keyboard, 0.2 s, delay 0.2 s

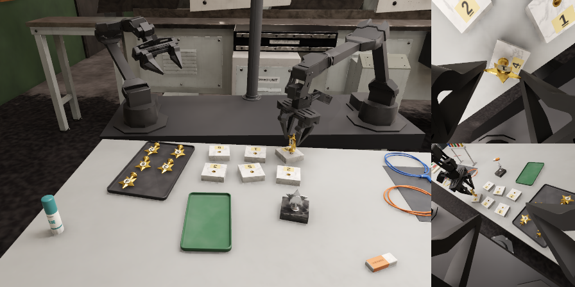R -140 271 957, 56 55 -61, -77 8 -63, 66. L 233 454 841, 0 100 -1, -44 1 90, 49. Camera 526, 0 49 87, 100 0 0

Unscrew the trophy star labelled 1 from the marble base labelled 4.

L> e1 z17
